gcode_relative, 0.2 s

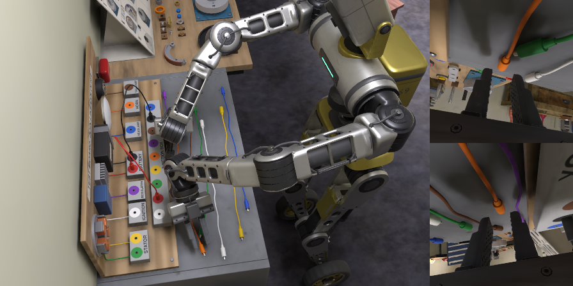R 508 -159 33, -11 -72 -68, 99 -16 0, 23. L 522 262 34, -9 73 -68, -99 -12 0, 23. Base. Camera 600 775 1174, -14 -58 -81, -97 24 -1

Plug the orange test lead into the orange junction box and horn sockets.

T1 G91 G1 X-0.2 Y-1.5 Z-9.8 A-0.6 B0.3 C-0.1 S23.0
T2 G91 G1 X0.1 Y1.6 Z-10.9 A0.6 B0.0 C0.0 S23.5
